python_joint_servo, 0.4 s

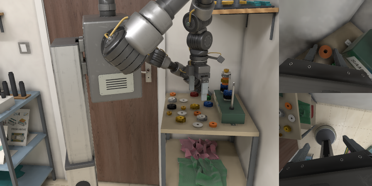R joints 134 0 -134 130 -32 12 -152, 376 -88 298, 0 0 -100, 0 -100 0, 110. L joints 55 33 -79 25 -11 -9 -88, 741 561 19, 70 25 -67, 34 -94 0, 52. Torso joints 884. Base. Camera -36 -998 670, 18 92 -35, 98 -20 -4
right.servo_j([2.340, 0.006, -2.333, 2.271, -0.564, 0.216, -2.649])
right.gripper.move(0.110)
left.servo_j([0.951, 0.572, -1.375, 0.442, -0.198, -0.152, -1.530])
left.gripper.move(0.052)
torso.move(0.884)
base.move(0.000, 0.000, 0.000)

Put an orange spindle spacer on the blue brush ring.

left.servo_j([0.953, 0.577, -1.375, 0.454, -0.202, -0.159, -1.530])
left.gripper.move(0.031)
